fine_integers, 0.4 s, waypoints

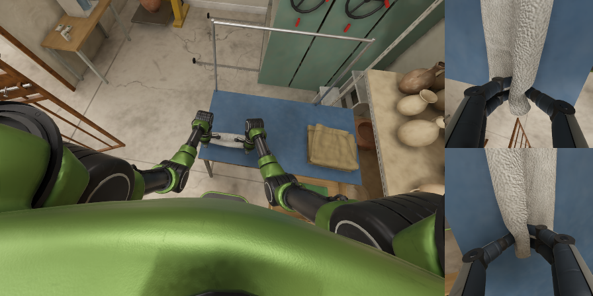R 481 -82 849, 24 0 -97, 97 -1 24, 8, tips 0 -11 141, 12 15 145, -12 14 145. L 482 164 848, 24 0 -97, -97 0 -24, 7, tips 0 11 142, 12 -13 144, -12 -12 144. Base. Camera 90 9 1800, 35 6 -94, 16 -99 0
48061,-8200,84855,21012,20845,2544,841,0,-1099,14149,1151,1502,14492,-1152,1402,14476,48202,16389,84812,-20911,20959,-2531,698,0,1149,14212,1152,-1270,14431,-1151,-1248,14392,0,0,0

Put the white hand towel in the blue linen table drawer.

46862,-8249,89461,20313,20162,3678,0,0,597,13380,1152,-15,13938,-1152,-225,13818,47051,16407,89406,-20164,20290,-3651,0,0,-506,13398,1151,149,13888,-1152,150,13895,-15,3,0
